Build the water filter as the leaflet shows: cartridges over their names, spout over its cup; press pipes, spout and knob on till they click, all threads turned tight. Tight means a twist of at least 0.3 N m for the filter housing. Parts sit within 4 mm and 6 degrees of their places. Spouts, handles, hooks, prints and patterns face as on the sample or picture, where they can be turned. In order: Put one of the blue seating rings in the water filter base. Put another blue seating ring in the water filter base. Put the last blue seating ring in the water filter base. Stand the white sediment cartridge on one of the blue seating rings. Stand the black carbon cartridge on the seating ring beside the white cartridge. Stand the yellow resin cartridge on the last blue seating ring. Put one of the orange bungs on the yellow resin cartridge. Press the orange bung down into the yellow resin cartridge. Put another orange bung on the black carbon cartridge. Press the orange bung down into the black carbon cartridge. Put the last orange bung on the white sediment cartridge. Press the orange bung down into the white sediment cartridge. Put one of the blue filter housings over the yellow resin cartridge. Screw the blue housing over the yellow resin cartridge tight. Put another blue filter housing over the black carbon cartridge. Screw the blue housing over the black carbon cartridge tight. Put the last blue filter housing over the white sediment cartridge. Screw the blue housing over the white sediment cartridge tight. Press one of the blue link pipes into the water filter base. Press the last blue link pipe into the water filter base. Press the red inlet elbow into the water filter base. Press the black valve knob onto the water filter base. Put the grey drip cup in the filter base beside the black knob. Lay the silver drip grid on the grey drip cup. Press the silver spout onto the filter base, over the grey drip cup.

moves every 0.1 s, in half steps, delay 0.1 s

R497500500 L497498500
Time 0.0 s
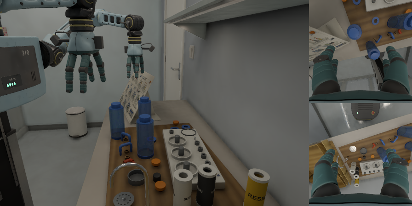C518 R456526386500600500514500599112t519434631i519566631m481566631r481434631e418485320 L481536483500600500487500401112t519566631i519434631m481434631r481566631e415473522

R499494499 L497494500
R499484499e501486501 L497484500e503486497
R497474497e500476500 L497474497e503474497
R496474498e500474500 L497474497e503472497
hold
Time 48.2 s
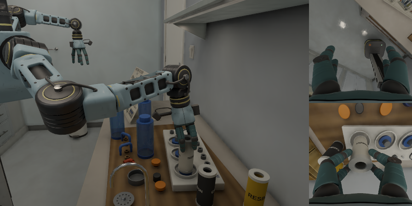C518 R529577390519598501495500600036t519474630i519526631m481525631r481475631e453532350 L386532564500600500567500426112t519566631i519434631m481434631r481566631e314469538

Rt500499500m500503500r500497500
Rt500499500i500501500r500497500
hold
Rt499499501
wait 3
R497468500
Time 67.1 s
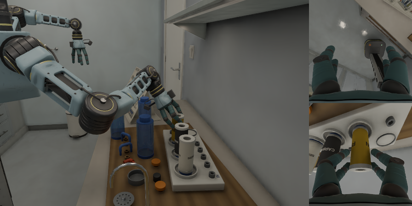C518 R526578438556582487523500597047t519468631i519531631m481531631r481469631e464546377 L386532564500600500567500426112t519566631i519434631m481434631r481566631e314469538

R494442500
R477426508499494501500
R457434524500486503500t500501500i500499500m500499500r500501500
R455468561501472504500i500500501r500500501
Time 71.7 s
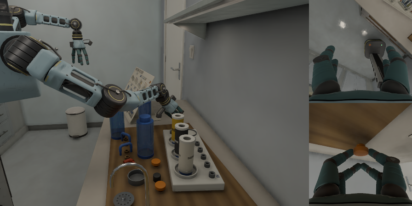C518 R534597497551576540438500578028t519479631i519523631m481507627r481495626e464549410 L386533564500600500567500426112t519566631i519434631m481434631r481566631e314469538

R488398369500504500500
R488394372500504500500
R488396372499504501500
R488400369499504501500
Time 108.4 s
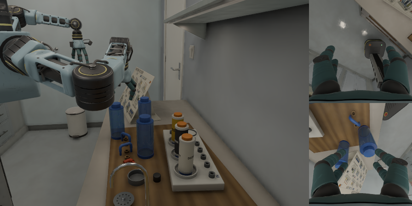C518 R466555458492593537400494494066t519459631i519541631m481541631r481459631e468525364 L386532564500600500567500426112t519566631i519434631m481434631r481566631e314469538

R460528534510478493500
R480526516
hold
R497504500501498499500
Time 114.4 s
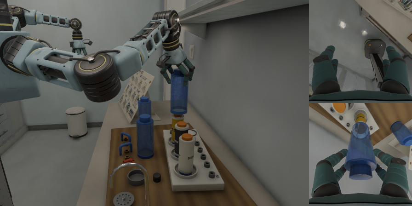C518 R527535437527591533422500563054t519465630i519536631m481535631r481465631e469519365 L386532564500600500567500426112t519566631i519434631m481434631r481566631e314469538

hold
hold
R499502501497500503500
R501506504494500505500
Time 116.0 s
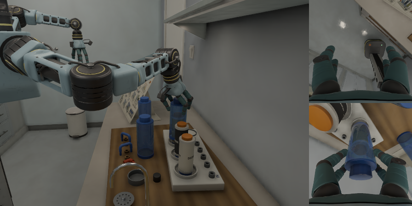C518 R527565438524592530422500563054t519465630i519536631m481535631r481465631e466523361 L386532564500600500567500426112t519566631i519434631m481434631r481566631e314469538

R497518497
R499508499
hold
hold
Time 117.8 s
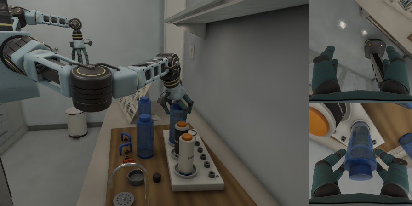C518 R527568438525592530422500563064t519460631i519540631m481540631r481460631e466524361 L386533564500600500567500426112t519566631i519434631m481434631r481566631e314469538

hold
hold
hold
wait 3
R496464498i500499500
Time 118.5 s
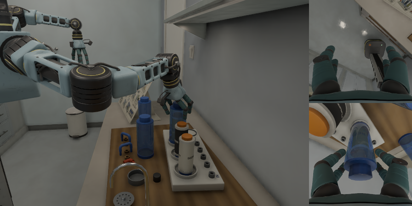C518 R527568438525592530422500563065t519460631i519541631m481541631r481460631e466524361 L386532564500600500567500426112t519566631i519434631m481434631r481566631e314469538

R493432495496492498500t499501500m500499500r500501500
R475414476480458496500t499505500i500493500m500492500r500508500
R460422463463418493500t500504500i500496500m500496500r500504500
R482460481451382494500t500507500i500490499m500489499r500511499
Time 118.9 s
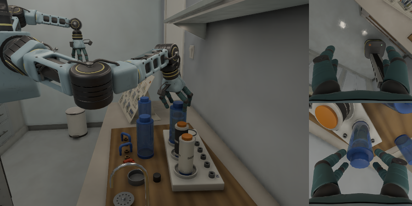C518 R526559436523593528416504555060t518462631i519538631m481538631r481463631e466522361 L386532564500600500567500426112t519566631i519434631m481434631r481566631e314469538

R515494513446362495500t500503500i500497500m500498500r500502500
R533504535448350502500t500507500i500490499m500489499r500510499
R528498539453350508500t500500501i500499500m500500501r500500501e549496635
R512502525463374510500t500501500e532474590
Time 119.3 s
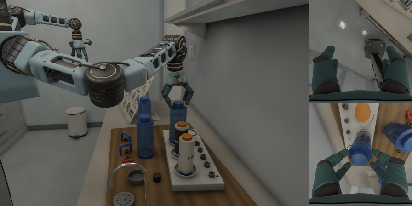C518 R527557437509599513402511482047t518468631i519531631m481530631r481470630e472525373 L386532564500600500567500426112t519566631i519434631m481434631r481566631e314469538

R497514506473408509500t500499500e517474547
R492518494486446505500m500502500r500498500
R493514493
hold
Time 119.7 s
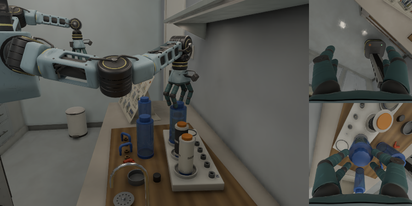C518 R527559438500600500423500437048t519467631i519532631m481532631r481468631e476522383 L386532564500600500567500426112t519566631i519434631m481434631r481566631e314469538

hold
hold
hold
R496498498500502500500t500512500i500488500m500488500r500512500
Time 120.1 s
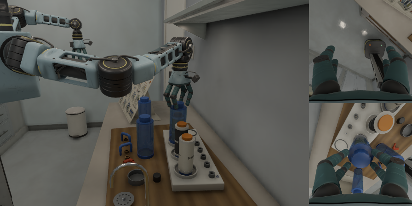C518 R527559438500600500424500435048t519467631i519532631m481532631r481468631e476521384 L386532564500600500567500426112t519566631i519434631m481434631r481566631e314469538

R496498498500504500500
R499498499500506500500t500512500i500488500m500488500r500512500
R500500500500506500500t500502499i500496499m500496499r500504499
R499498499500508500500t500505498i500492497m500492497r500508497
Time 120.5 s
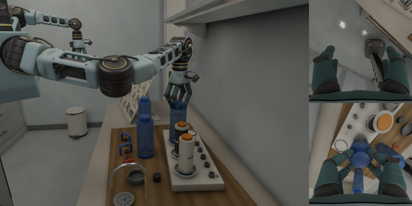C518 R527559438500600500423500436028t519478631i519522631m481522631r481479631e476522384 L386532564500600500567500426112t519566631i519434631m481434631r481566631e314469538

R497500500500512500500t500508497i500486495m500487495r500512496
R497498500500520500500i500487496m500488496r500511497
R497498500500532500500t500507498
R497498500500552500500r500509497
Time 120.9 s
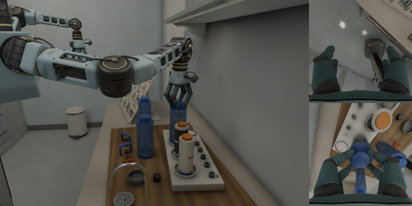C518 R527559438499600500418499442025t519479630i519521630m481520630r481481630e476522384 L386532564500600500567500426112t519566631i519434631m481434631r481566631e314469538

R497498500500578500500
R497498500499606499500
R497498500499628499500t500507498i500487496m500489496r500510496
R497498500499642499500t500508498i500485496m500487496r500512496
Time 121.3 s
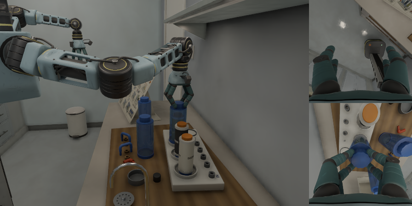C518 R527559438500600500402500482025t519479630i519521630m481520630r481481630e476522384 L386532564500600500567500426112t519566631i519434631m481434631r481566631e314469538

R497498500500650500500t500510497i500483494m500485495r500514495
R497498500500652500500i500483494m500485495r500515495
R497498500500652500500
R497498500500652500500
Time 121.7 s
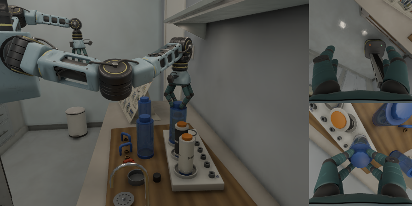C518 R527560438500600500419500559025t519479630i519520630m481519630r481481630e475524385 L386532564500600500567500426112t519566631i519434631m481434631r481566631e314469538

R497498500500652500500e498504504
R496498498500654500500
R496498498500654500500
R497498500500654500500
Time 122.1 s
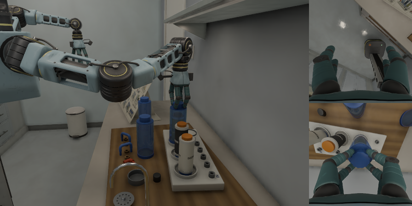C518 R527560438500600500490500599024t519479630i519520630m481519630r481481630e475525386 L386532564500600500567500426112t519566631i519434631m481434631r481566631e314469538

R496498501500652500500e501502507
R496498501500652500500
R496498501500652500500
R496498501500652500500e500504506
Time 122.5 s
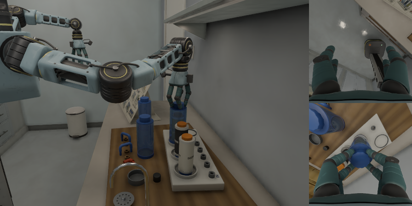C518 R527560438500600500567500574024t519479630i519520630m481519630r481481630e475526386 L386532564500600500567500426112t519566631i519434631m481434631r481566631e314469538

R496498501500652500500e500498500
R496498501500652500500
R496498501499652499500
R497498503500652500500e500500503
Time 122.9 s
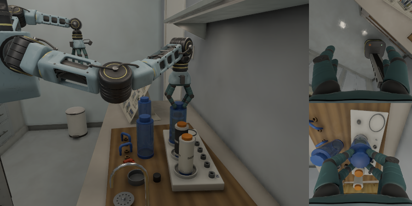C518 R527560438499600500600501500024t519479630i519520630m481519630r481481630e475526386 L386532564500600500567500426112t519566631i519434631m481434631r481566631e314469538

R497498503500654500500e501496501
R497498503500654500500
R497498503499654499500
R497498503499652499500e501496501
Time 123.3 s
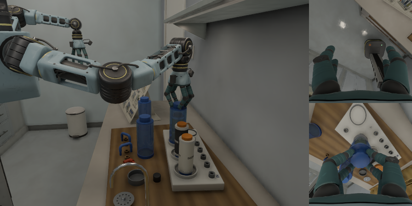C518 R527560438499600500567500426024t519480630i519520630m481519630r481481630e475527386 L386532564500600500567500426112t519566631i519434631m481434631r481566631e314469538

R499498501499652499500
R499498501500652500500
R499498501500644500500t500508497i500487495m500489496r500511496
R499498501500600500500t500503499i500495499m500496499r500504499
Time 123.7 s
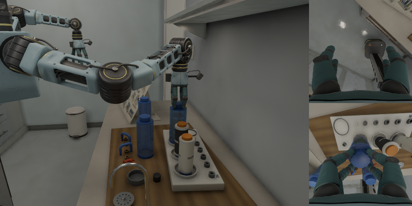C518 R527560438499600500490500400024t519480630i519520630m481519630r481481630e475527386 L386532564500600500567500426112t519566631i519434631m481434631r481566631e314469538

R499498501500546500500t500499500i500501500m500501500r500499500
R499498501501488499500t500496500i500503500m500503500r500496500
R499498499501444499500t500495500i500504500m500504500r500495500e503488494
R499498499501404499500
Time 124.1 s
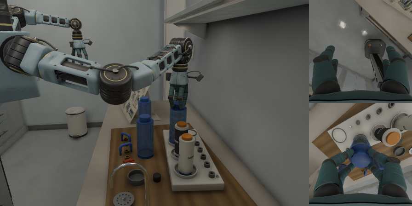C518 R527560438499600500466500406030t519478630i519524631m481522631r481479630e475528387 L386532564500600500567500426112t519566631i519434631m481434631r481566631e314469538

R499498499500374500500t500498500
R499500499500356500500
R499500499500348500500
R499498499501344499500
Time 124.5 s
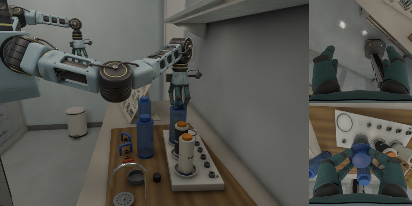C518 R527560438500600500531500405035t519475630i519526631m481525631r481476630e475526386 L386532564500600500567500426112t519566631i519434631m481434631r481566631e314469538

R497498497501344499500
R497498497500342500500
R497498497500344500500
R497498500500342500500m500501500r500498500e503484497
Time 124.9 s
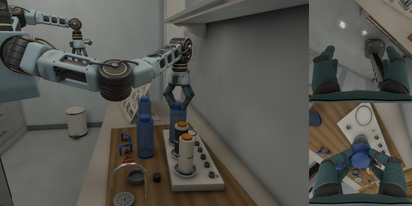C518 R527560438500600500592500462035t519475630i519526631m481525631r481476630e475525385 L386532564500600500567500426112t519566631i519434631m481434631r481566631e314469538

R497498500500344500500t500499501i500501500m500502500
R497498500500342500500t500498501
R499498499500344500500r500498501
R499500499500344500500m500501500
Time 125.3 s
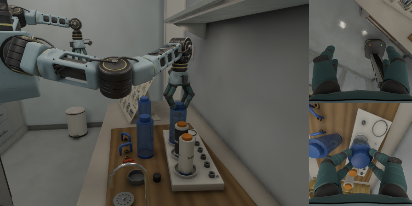C518 R527560438500600500589500545037t519473631i519526631m481526631r481474630e476522384 L386532564500600500567500426112t519566631i519434631m481434631r481566631e314469538

R499500499500344500500
R497498500500342500500i500501500
R497498500500342500500
R497498500500342500500
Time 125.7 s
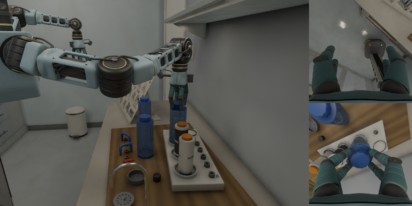C518 R527560438500600500524500597038t519473631i519527631m481527631r481473631e476522384 L386532564500600500567500426112t519566631i519434631m481434631r481566631e314469538

R499498499500344500500
R497498497500344500500e503488500
R497498497500344500500
R497498497500342500500
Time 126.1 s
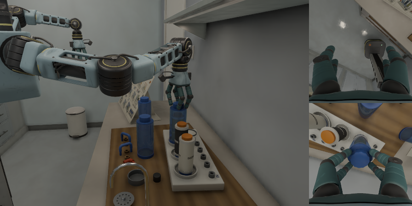C518 R527560438500600500442500582038t519473631i519527631m481527631r481472631e476521383 L386532564500600500567500426112t519566631i519434631m481434631r481566631e314469538

R497500500500342500500
R497500500500342500500
R497498500500344500500
R499498499500344500500
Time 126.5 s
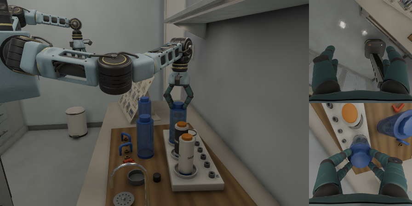C518 R527560438500600500400500509038t519473631i519527631m481527631r481472631e476519383 L386532564500600500567500426112t519566631i519434631m481434631r481566631e314469538

R499498499500352500500
R499498499501390499500
hold
hold
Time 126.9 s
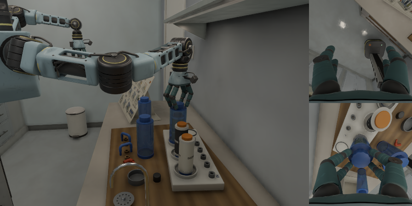C518 R527560438500600500420500440038t519473631i519527631m481527631r481472631e476519383 L386532564500600500567500426112t519566631i519434631m481434631r481566631e314469538

R496500498500492500500
hold
hold
hold
R499498499500504500500t499505500i500490500m500496500r500506499
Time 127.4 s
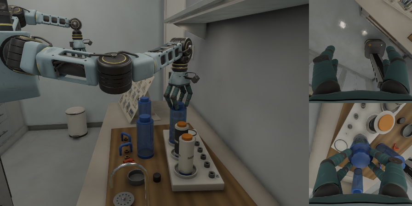C518 R527560438500600500424500435038t519473631i519527631m481527631r481472631e476519383 L386532564500600500567500426112t519566631i519434631m481434631r481566631e314469538

R499498499500510500500
R499498499500520500500i500496500r500505500
R499498499500532500500t500505500i500501500m500496500r500505500
R497498500500554500500t500505500m500496500e501494501
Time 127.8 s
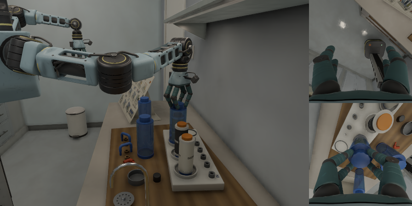C518 R527560438500600500420500440029t518477631i519522631m481523631r481478631e476519383 L386532564500600500567500426112t519566631i519434631m481434631r481566631e314469538

R497500500500578500500t501500500r500499500
R496500498500606500500t500502499i500495499r500504499
R496500498500628500500t500507497i500486496m500489497r500511496
R496498498500644500500t500513495i500480493m500483494r500519493
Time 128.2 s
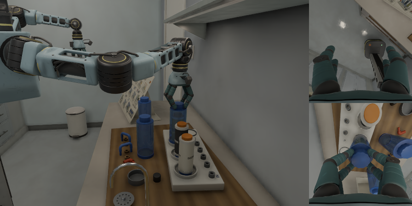C518 R527560438500600500402500479027t519479631i519522631m481521631r481479631e476519382 L386532564500600500567500426112t519566631i519434631m481434631r481566631e314469538

R497498500500650500500t500514495i500480493m500482493r500519493
R497498500500652500500
R497498500500654500500t500512496m500484494
R497498500500654500500
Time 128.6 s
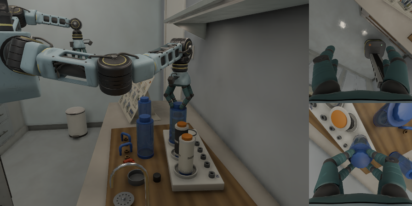C518 R527560438500600500417500556023t519480630i519520631m481519630r481481630e476520383 L386532564500600500567500426112t519566631i519434631m481434631r481566631e314469538

R497498500500654500500
R497498500500654500500e501504507
R497498500500654500500
R497498500500654500500 L497500500
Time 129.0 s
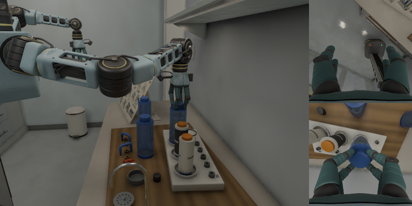C518 R527560438500600500487500599023t519480630i519520631m481519630r481481630e476521383 L386532564500600500567500426112t519566631i519434631m481434631r481566631e314469538

R497498500500654500500
R497498500500654500500
R497498500500652500500e500504506
R497498500500652500500
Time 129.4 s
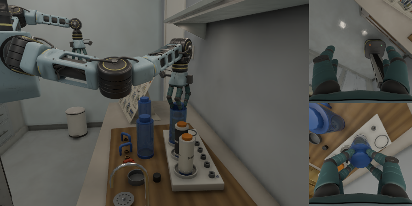C518 R527560438500600500566500575023t519480630i519520631m481519630r481481630e475522384 L386532564500600500567500426112t519566631i519434631m481434631r481566631e314469538

R497498500500654500500
R497498500500654500500
R497498500500654500500
R497498500500654500500
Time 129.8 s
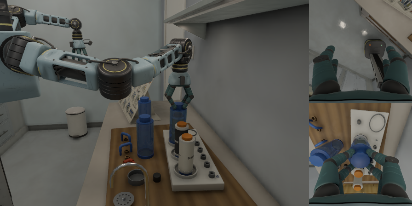C518 R527561438500600500600500502023t519481630i519520631m481519630r481481630e475523384 L386532564500600500567500426112t519566631i519434631m481434631r481566631e314469538

R497498500500654500500e500506506
R497498500500654500500
R497498500500654500500
R497498500500654500500
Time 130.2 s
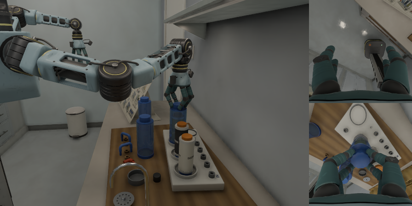C518 R527561438500600500568500426023t519481630i519520631m481519630r481481630e475525385 L386532564500600500567500426112t519566631i519434631m481434631r481566631e314469538

R497498500500654500500
R497498500500654500500
R497498500499644499500t499508497i501486495m501488495r501514495e500508508
R497498500499600499500t500503500i500495499m500496499r500505499
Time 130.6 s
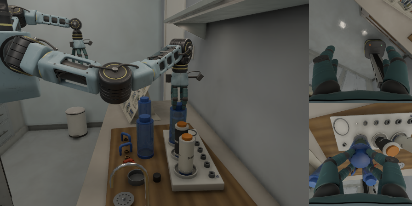C518 R527561438500600500490500400023t519481630i519520631m481519630r481481630e475527386 L386532564500600500567500426112t519566631i519434631m481434631r481566631e314469538

R497498500500546500500t500499500i500501500m500501500r500499500
R497498500500488500500t500497500i500503500m500503500r500497500
R499498499500444500500t500495500i500504500m500505500r500495500
R499498499500404500500m500504500
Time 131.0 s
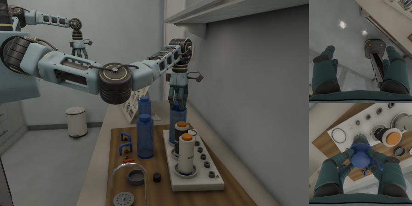C518 R527561438500600500466500406029t519478630i519523631m481522630r481479631e475527386 L386532564500600500567500426112t519566631i519434631m481434631r481566631e314469538

R499498499500374500500t500497500i500502500
R497500500500356500500i500502500m500502500r500498500
R497498500500348500500t500498500m500502500r500498500
R499498499501344499500i500502500r500498500
